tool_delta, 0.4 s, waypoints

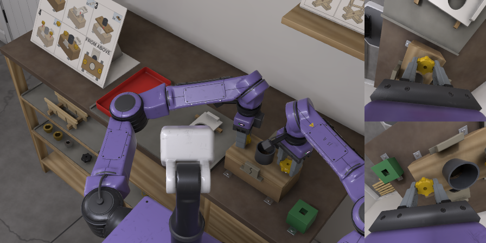R 308 1093 853, 0 100 1, -57 0 82, 40. L 191 1091 954, 0 100 0, 43 0 90, 40. Base. Camera 1199, 1 73 68, 100 -1 0

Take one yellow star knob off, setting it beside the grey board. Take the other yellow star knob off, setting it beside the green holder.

R487482470500500520490 L528500472500500517460 B500500500
